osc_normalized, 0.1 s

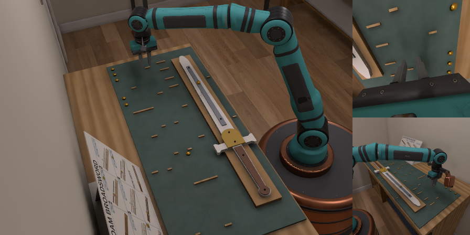R 793 -271 94, 0 1 -100, 98 19 0, 25. Base. Camera 812 1183 1167, -7 -71 -70, -99 15 -5

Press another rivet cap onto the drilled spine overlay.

[0.131, -0.079, 0.000, 0.000, 0.000, 0.000, 0.55, 0.000, 0.000, 0.000]
